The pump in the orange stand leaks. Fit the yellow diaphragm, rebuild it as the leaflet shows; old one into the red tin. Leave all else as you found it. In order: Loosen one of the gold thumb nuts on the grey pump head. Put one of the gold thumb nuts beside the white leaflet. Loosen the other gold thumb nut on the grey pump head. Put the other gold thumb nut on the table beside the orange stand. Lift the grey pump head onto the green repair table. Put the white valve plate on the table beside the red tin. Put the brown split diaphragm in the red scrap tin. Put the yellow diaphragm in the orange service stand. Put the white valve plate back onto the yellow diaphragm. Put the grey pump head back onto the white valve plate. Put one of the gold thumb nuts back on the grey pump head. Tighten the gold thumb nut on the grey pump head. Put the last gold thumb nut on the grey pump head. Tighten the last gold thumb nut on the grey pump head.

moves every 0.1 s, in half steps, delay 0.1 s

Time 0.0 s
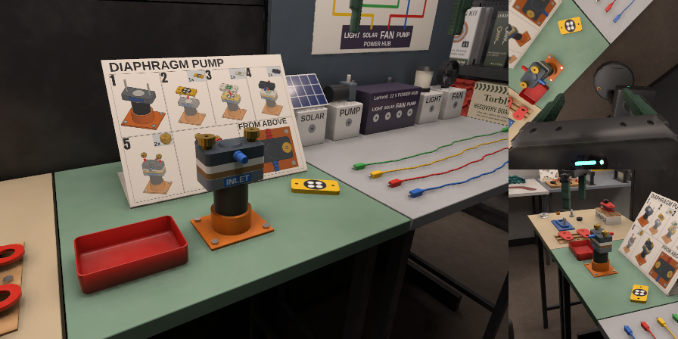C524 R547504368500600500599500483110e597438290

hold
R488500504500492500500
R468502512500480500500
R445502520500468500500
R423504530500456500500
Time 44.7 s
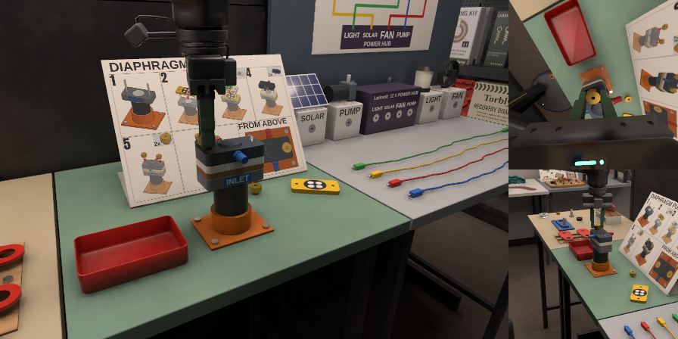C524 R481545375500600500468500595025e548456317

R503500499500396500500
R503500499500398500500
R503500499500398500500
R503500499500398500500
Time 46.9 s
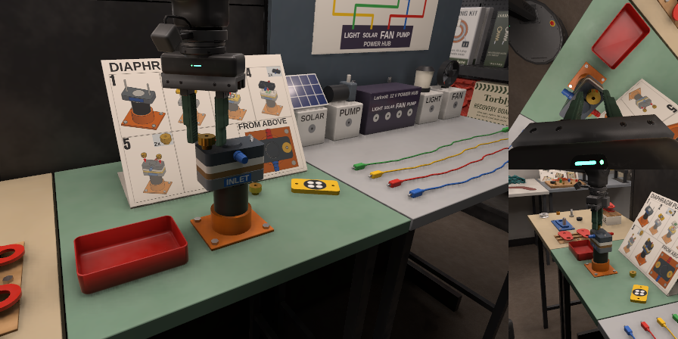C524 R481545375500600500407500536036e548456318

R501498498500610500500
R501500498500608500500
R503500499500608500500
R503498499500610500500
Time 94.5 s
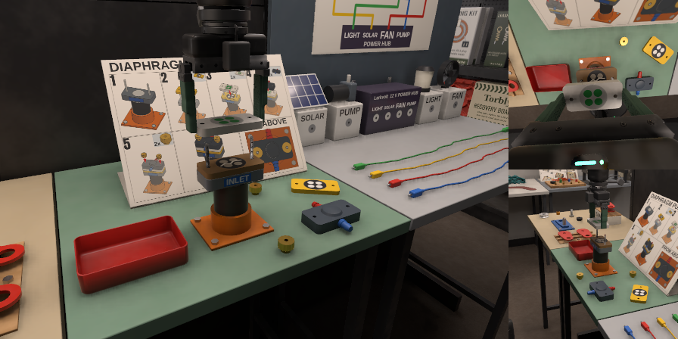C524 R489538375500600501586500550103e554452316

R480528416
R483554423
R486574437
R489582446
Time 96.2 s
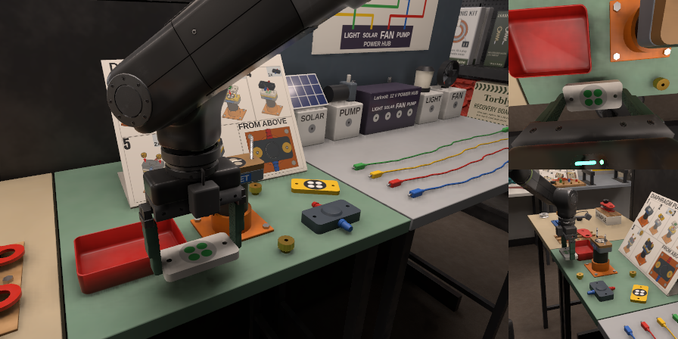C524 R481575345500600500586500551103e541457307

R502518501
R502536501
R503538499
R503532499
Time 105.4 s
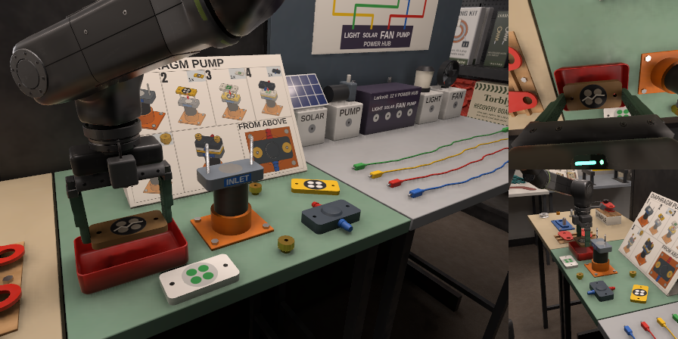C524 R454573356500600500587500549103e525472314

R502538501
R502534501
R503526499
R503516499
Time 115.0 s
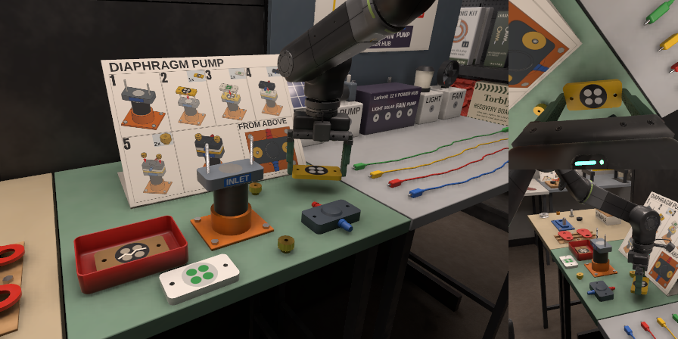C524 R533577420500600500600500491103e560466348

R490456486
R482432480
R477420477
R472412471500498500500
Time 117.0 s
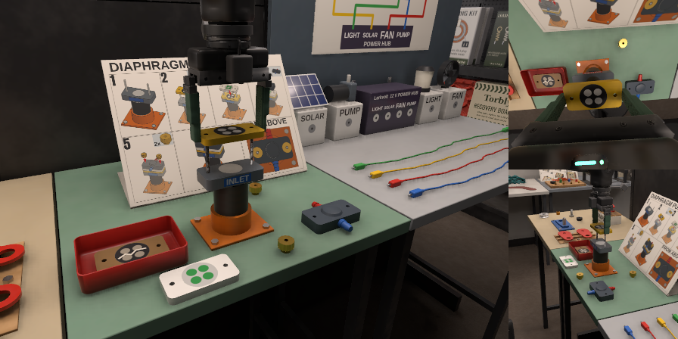C524 R490543380500600500587500550103e553453319

R503512499
hold
hold
hold
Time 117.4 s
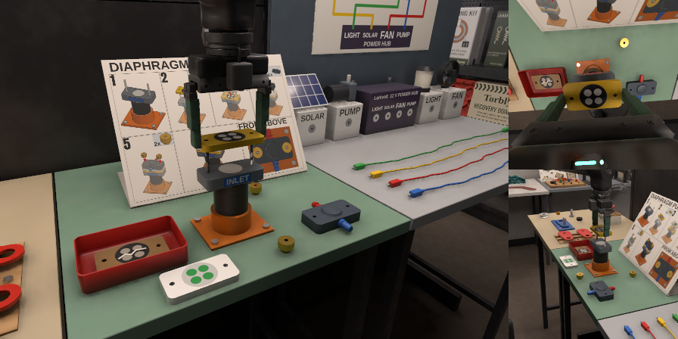C524 R490545380500600500587500550103e552454319

hold
R503500499
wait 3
R503512499
R503528499
R503536499
R501534498
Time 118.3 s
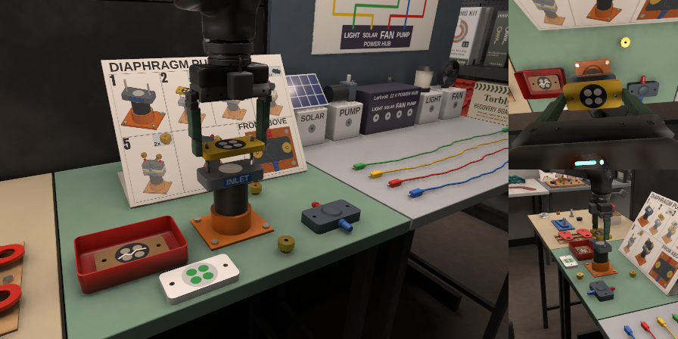C524 R490550380500600500587500550103e551454320

R501528498
R501520498
R503514499
R503510499
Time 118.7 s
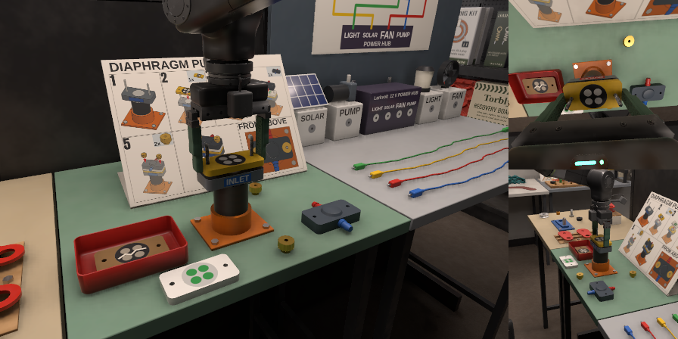C524 R490556380500600500587500550103e549456321

hold
hold
hold
R501500498500500500510
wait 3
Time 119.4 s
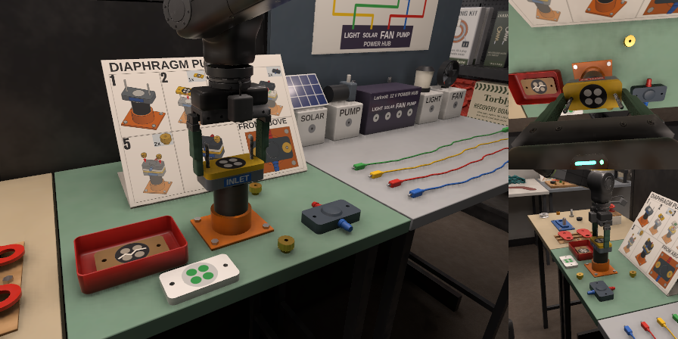C524 R490557380500600500587500550103e549456321

hold
hold
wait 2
R503474499
R503448499
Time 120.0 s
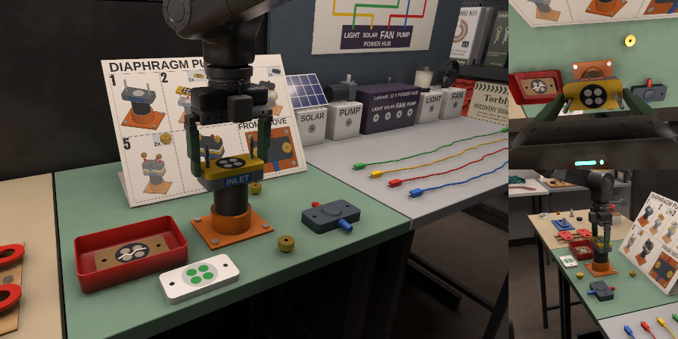C524 R490557380500600500587500550110e549456321

R503422499
R500414493
R491442460
R482486427
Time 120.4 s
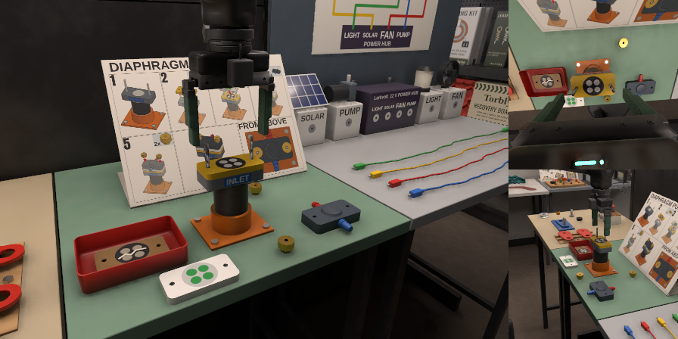C524 R490542379500600500587500550110e553453318

R481534419
R482566427
R484584435
R486588439
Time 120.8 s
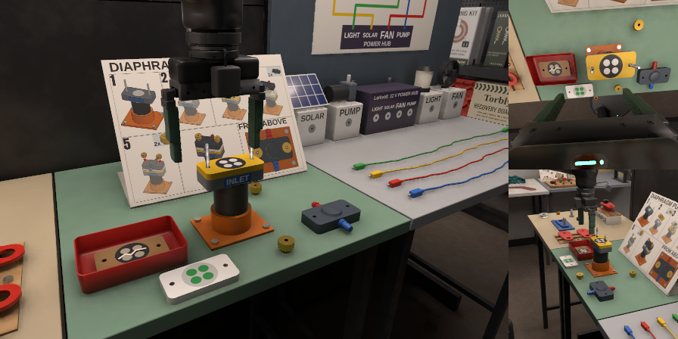C524 R486547363500600500587500550110e553451311

R489586442
R490582444
R489574453
R492562463
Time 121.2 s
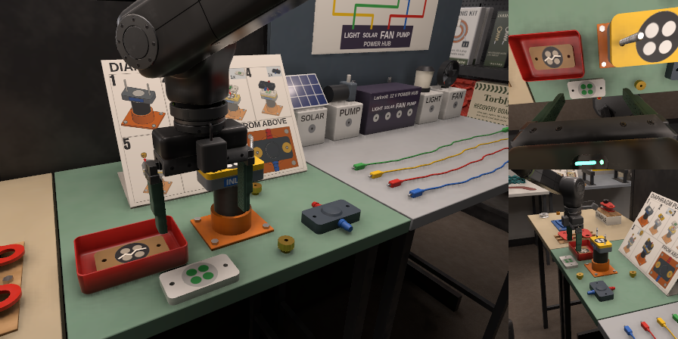C524 R483567351500600500587500550110e546454308

R498546479
R501534491
R500520500
R502508501
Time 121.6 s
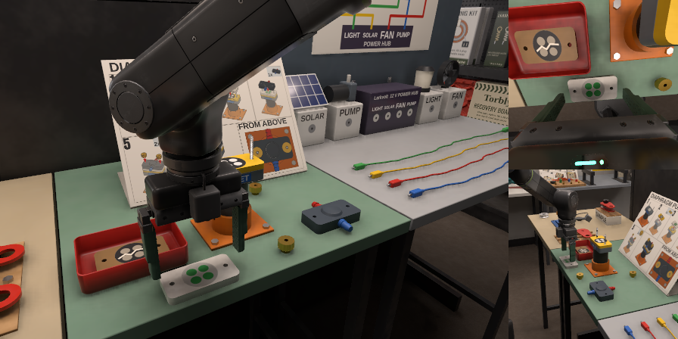C524 R481578345500600500587500550110e540458308

hold
hold
hold
R502514501
R503526499
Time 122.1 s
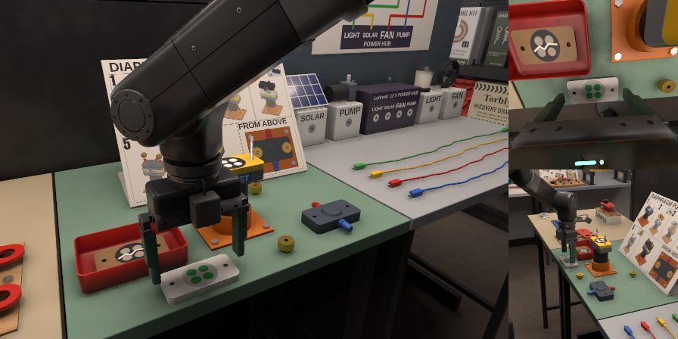C524 R481579345500600500587500550110e539458308

R503528499
R503520499
R502512501
hold
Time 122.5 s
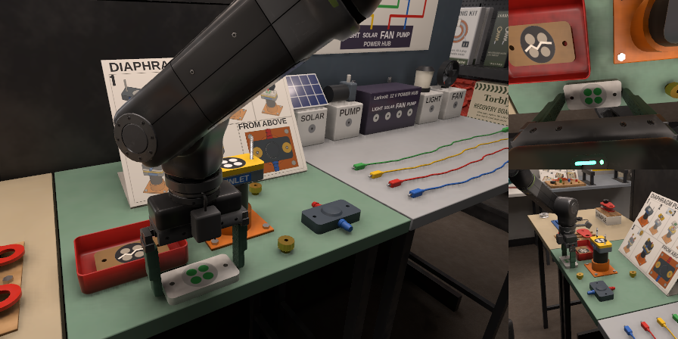C524 R481585345500600500587500550110e536461309

hold
R503498499500500500460
R503498499500500500460
R501498498500500500460
R500498500500500500460
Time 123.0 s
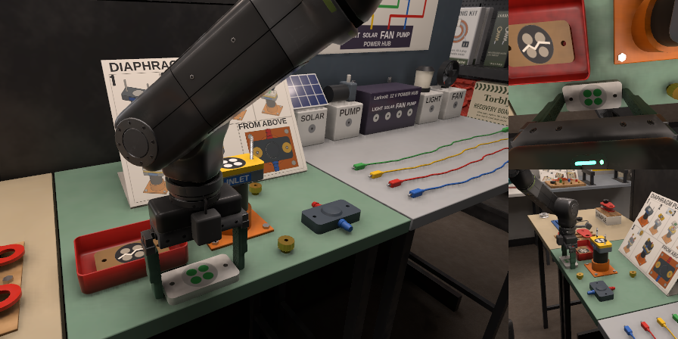C524 R481585345500600500587500550104e536461309

R502500501502500501490
R503500499502500501490
R503500499500500500490
hold
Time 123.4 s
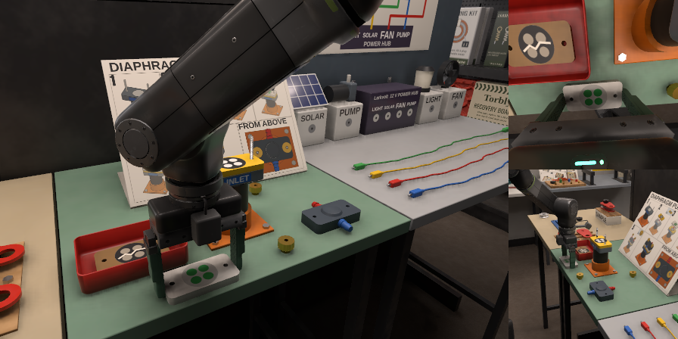C524 R481585345500600500587500550103e536461309

hold
hold
hold
R502478501
R502458501
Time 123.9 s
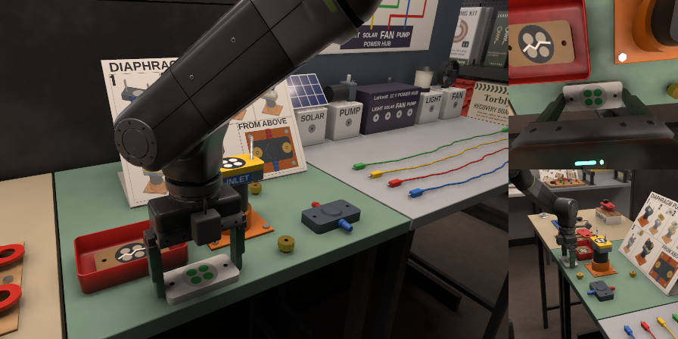C524 R481585345500600500587500550103e536461309

R503456499
R503466499
R501482498
hold
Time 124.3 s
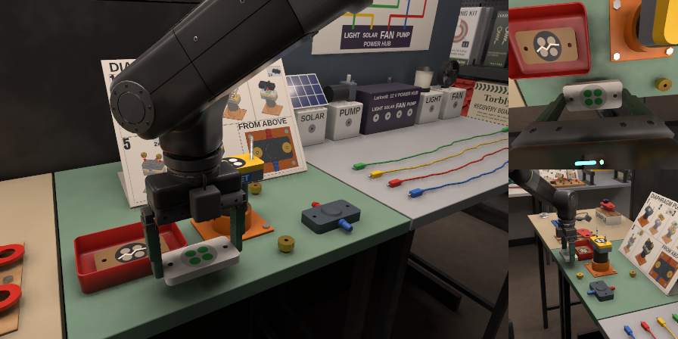C524 R481577345500600500587500550103e541457308

R502498501
hold
hold
hold
R504478505
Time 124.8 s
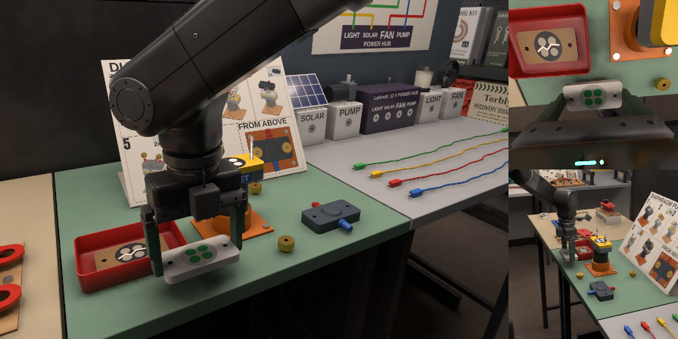C524 R481576345500600500587500550103e541457307

R505452511
R506428516
R507412522
R509404528
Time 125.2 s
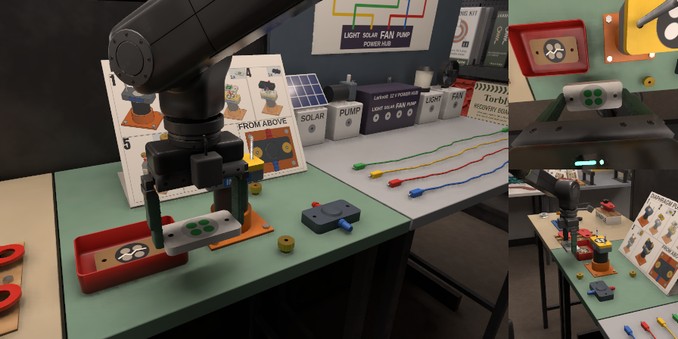C524 R482565348500600500587500550103e546454307

R511404537
R514410551
R518424566
R522450581
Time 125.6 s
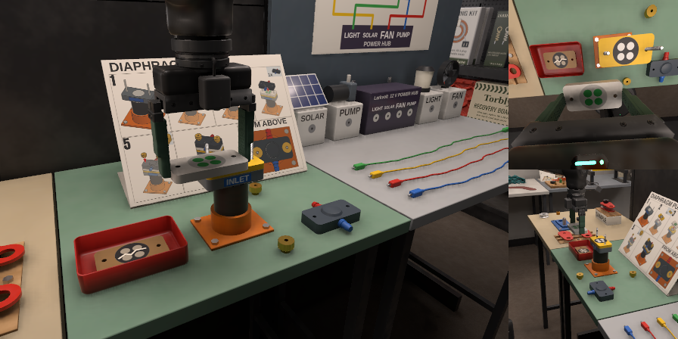C524 R484544358500600500587500550103e554450307

R523474589
R522492581
R519502567
R514510544
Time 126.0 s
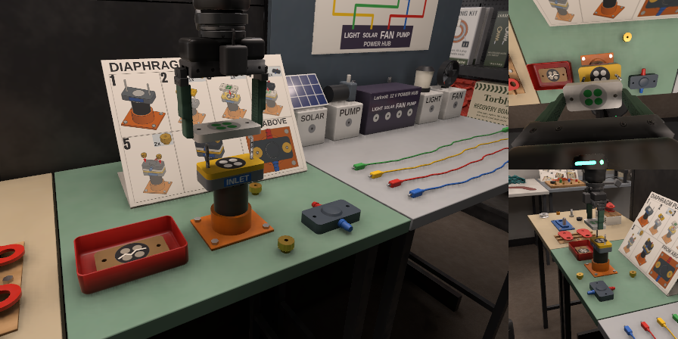C524 R489540376500600500587500550103e554452315

R507518522
R503518507
R503512499
R502510497
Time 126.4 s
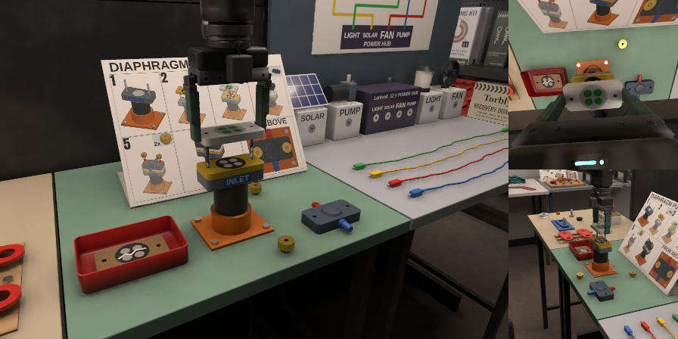C524 R490543380500600500587500550103e552454319

R501512498
hold
R503502499
hold
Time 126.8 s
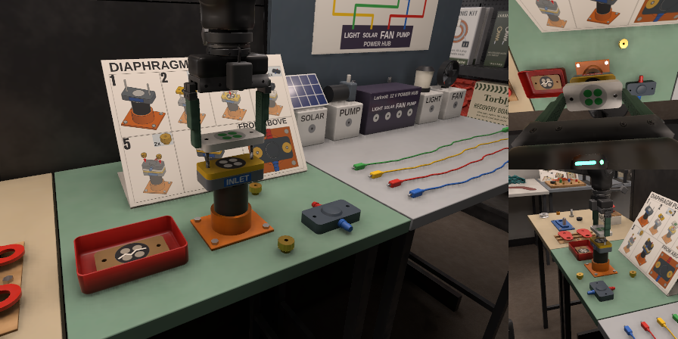C524 R490545380500600500587500550103e552454319

hold
R501516498
R501532498
R501536498
R503526499
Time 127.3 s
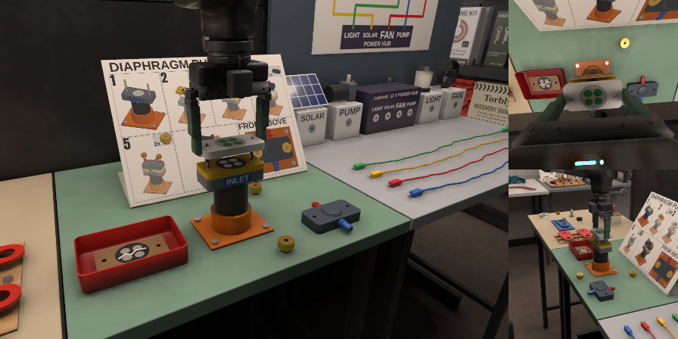C524 R490549380500600500587500550103e551455320

R503518499
R503512499
hold
hold
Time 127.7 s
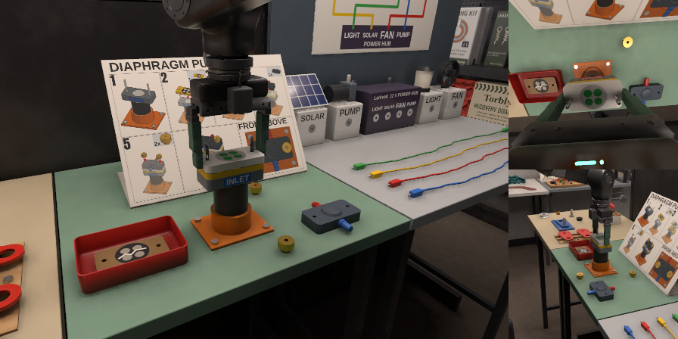C524 R490554380500600500587500550103e550456321

hold
R500500500500500500510
hold
hold
hold
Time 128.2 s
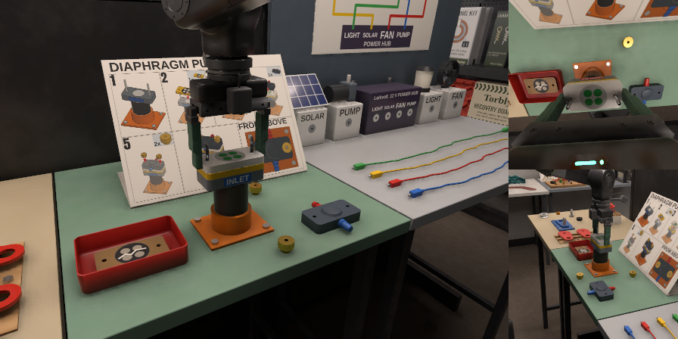C524 R490554380500600500587500550110e549456321

hold
hold
R503478499
R503456499
R504434498
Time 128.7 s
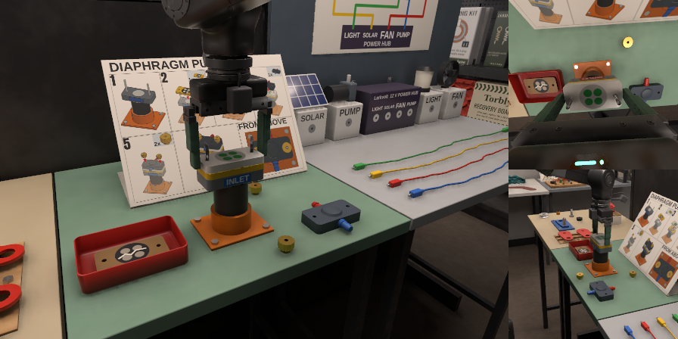C524 R490553380500600500587500550110e550456320

R506420499
R531428504
R560448508
R582474511
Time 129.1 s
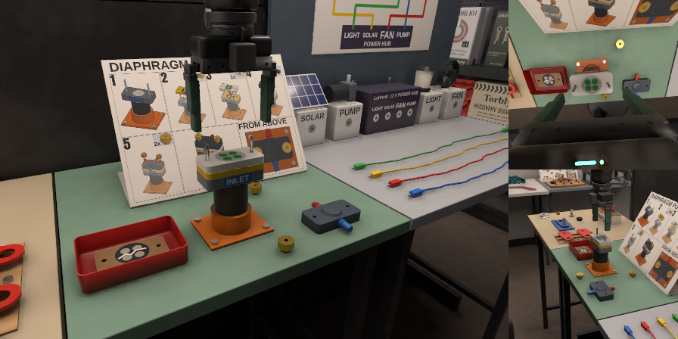C524 R493537381500600500587500550110e555452318

R593498513
R593522513
R584542512
R571562510
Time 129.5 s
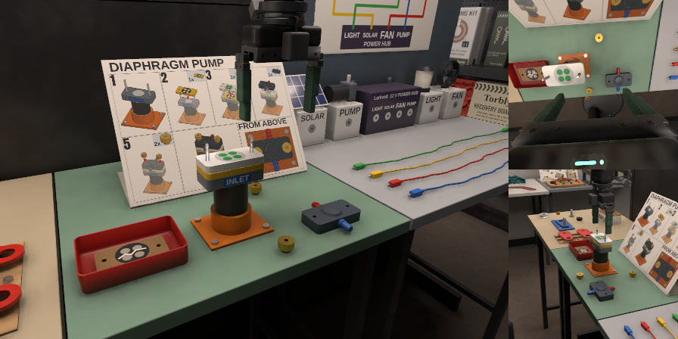C524 R512536384500600500587500550110e566447315

R558576508
R550582508
R549584507
R547582506
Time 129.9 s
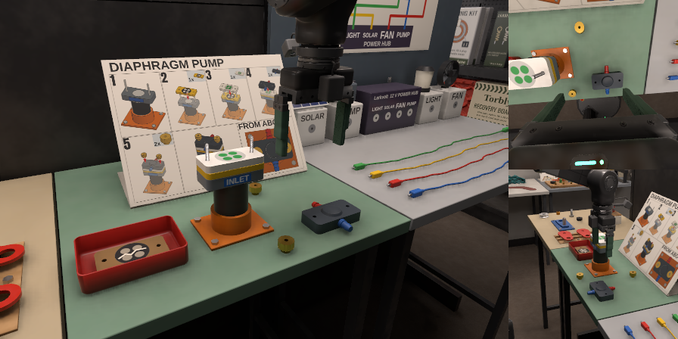C524 R526555386500600500587500550110e568448320

R544578504
R535566502
R527554504
R515540503
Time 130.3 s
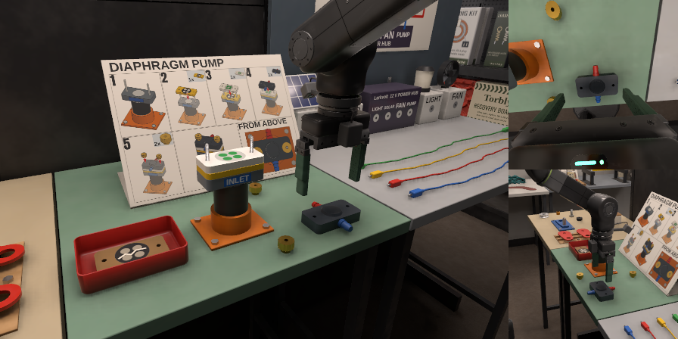C524 R534570387500600500587500550110e566450325

R507530500
R502516497
R501506498
R501502498
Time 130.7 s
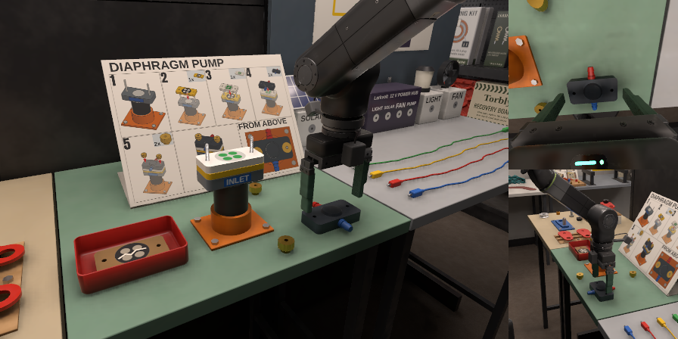C524 R536577388500600500587500550110e564452329

hold
hold
hold
R501516498500498500500
R501532498
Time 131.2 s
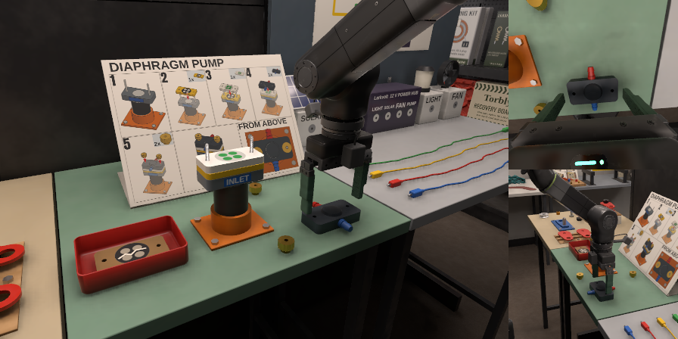C524 R536577388500600500587500550110e564452329

R501536498
R501528498
R501516498
hold
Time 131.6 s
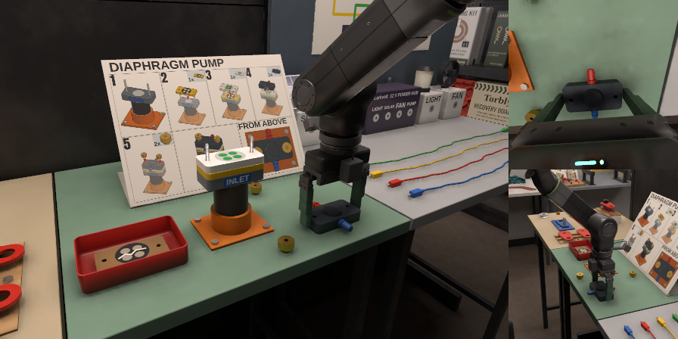C524 R536585387500600500586500551110e561455333

hold
R503498499500500500460
R503498499500500500460
R501498498500500500460
hold
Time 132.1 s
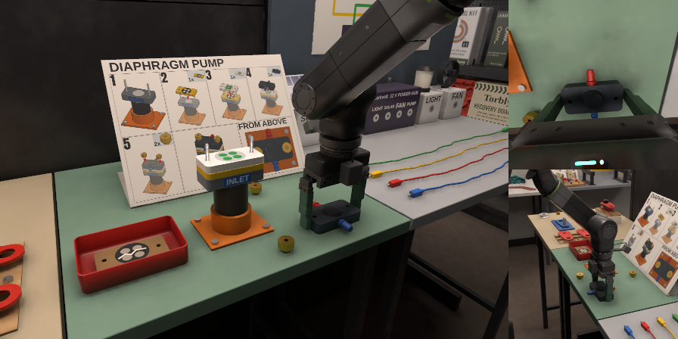C524 R536585388500600500586500551110e561456333

R501498498502500501460
R501498498502500501490
R501498498500500500490
R501500498500500500490
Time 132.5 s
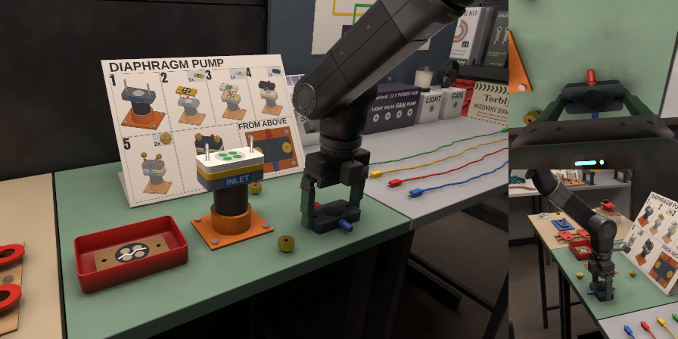C524 R536585387500600500586500551103e561456333

hold
R503498499500500500500
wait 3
R501478498
R501458498
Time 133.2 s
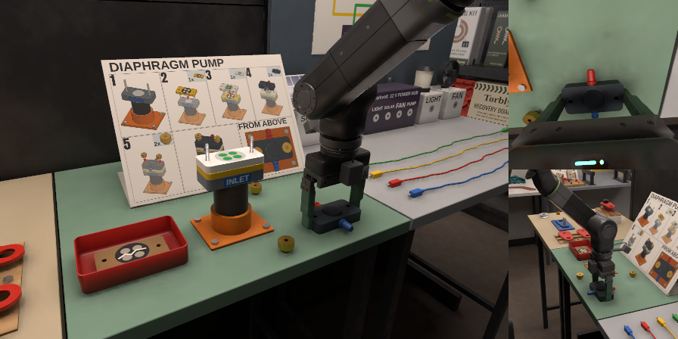C524 R536585388500600500586500551103e561456333

R501456498
R501466498
R501480498
hold
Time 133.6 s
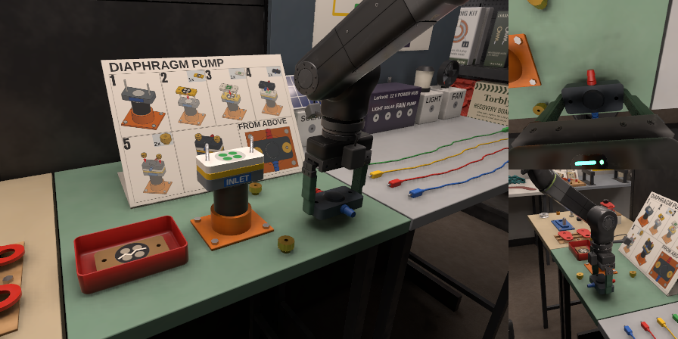C524 R536576388500600500586500551103e565452328

hold
R494476498
R488452496
R482426495
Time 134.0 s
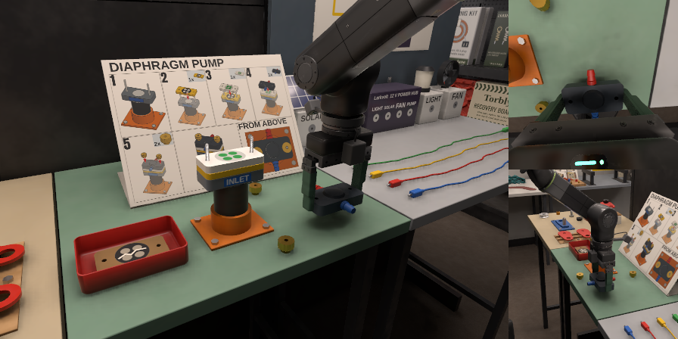C524 R535575387500600500586500551103e565451327

R476412496
R470402494
R466400493
R457404492
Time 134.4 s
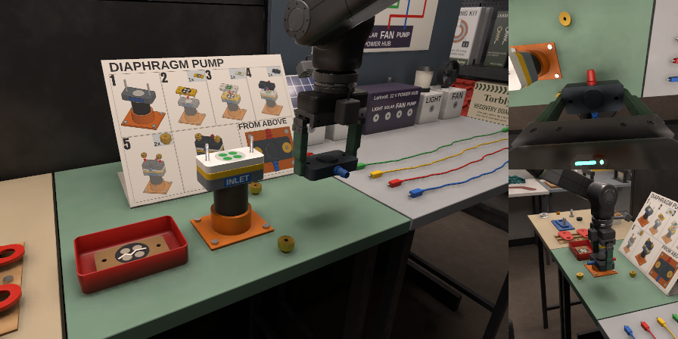C524 R530556386500600500586500551103e570447319

R444414490
R426438488
R410464486
R401488485
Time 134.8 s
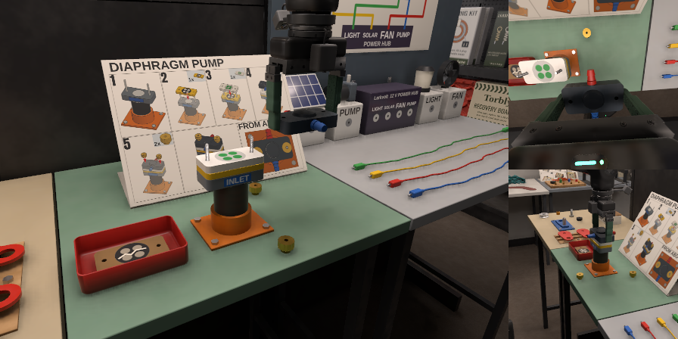C524 R517538384500600500586500551103e569446315

R404504484
R417512486
R432514489
R459520493
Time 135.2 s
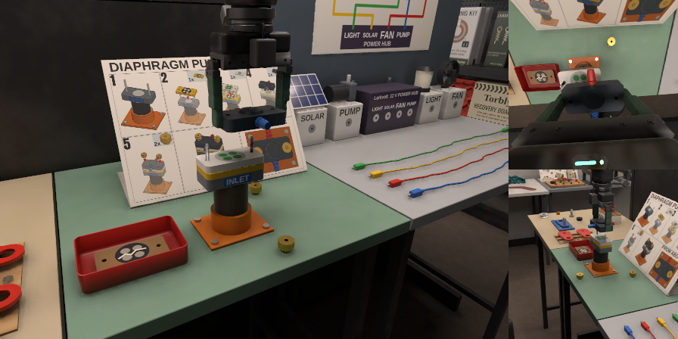C524 R496538381501600500586499551103e557451317

R481522496
R495518497
R501512498
R503512499
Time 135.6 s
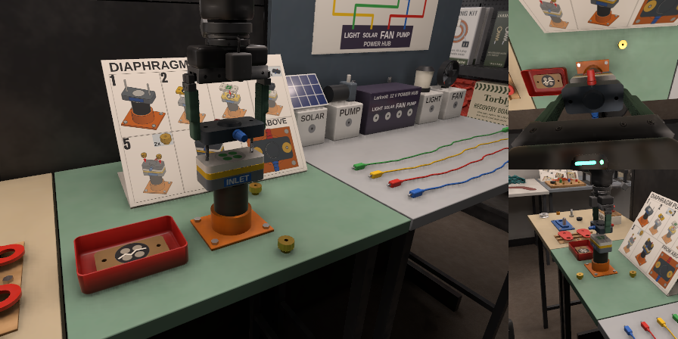C524 R490543380500600500586500551103e552454319

R503512499
R503508499
hold
hold
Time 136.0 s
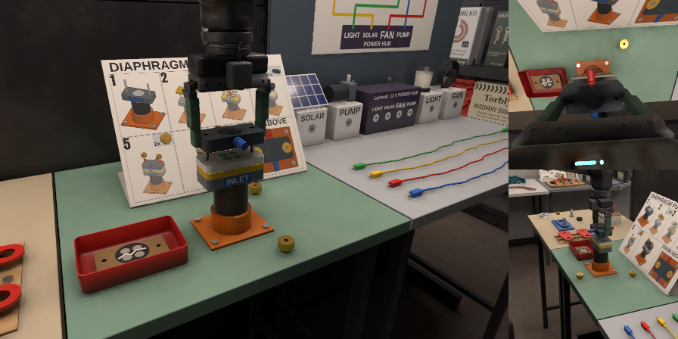C524 R490545380500600500586500551103e552454319

hold
R501508498
R501518498
R501520498
R503516499
